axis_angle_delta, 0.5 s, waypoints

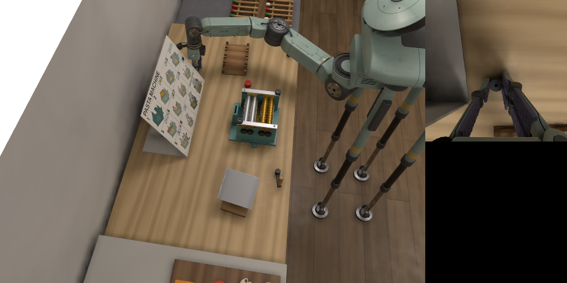R 870 -134 21, 0 0 -100, 0 -100 0, 23. Base. Camera 561 1107 1387, 10 -52 -85, -99 -16 -2

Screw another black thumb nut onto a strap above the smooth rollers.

position: -3.5 -0.5 9.7; rotation: 0.00 0.01 1.00 27.3; gripper: 0.0
base: 0.0 0.0 0.0
